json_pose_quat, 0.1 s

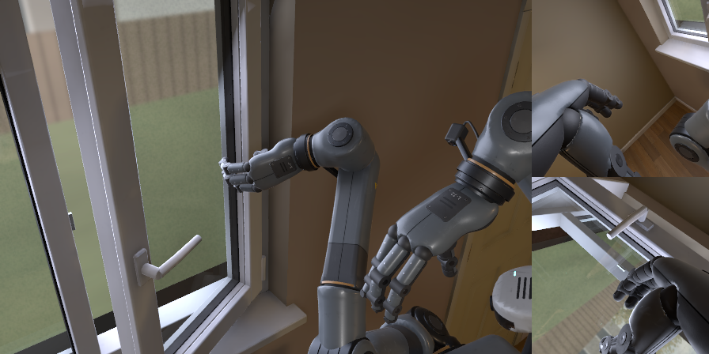R 345 -480 1840, 14 -97 -22, 92 21 -34, 48, tips 17 14 124, 26 78 125, 6 79 124, -16 80 121. L 299 -53 1871, 0 0 -100, -100 0 0, 96, tips 17 13 122, 29 -106 124, 6 -107 125, -18 -107 121. Camera 661 294 2280, -37 -79 -49, -91 42 0
{"right": {"position": [0.345, -0.480, 1.840], "rotation": [0.393, 0.400, 0.669, -0.487], "gripper": 0.048, "thumb": [0.017, 0.014, 0.124], "index": [0.026, 0.078, 0.125], "middle": [0.006, 0.079, 0.124], "ring": [-0.016, 0.080, 0.121]}, "left": {"position": [0.299, -0.053, 1.871], "rotation": [0.000, -0.707, 0.707, 0.000], "gripper": 0.096, "thumb": [0.017, 0.013, 0.122], "index": [0.029, -0.106, 0.124], "middle": [0.006, -0.107, 0.125], "ring": [-0.018, -0.107, 0.121]}}

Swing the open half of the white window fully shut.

{"right": {"position": [0.347, -0.470, 1.827], "rotation": [0.393, 0.339, 0.662, -0.541], "index": [0.027, 0.079, 0.125]}}
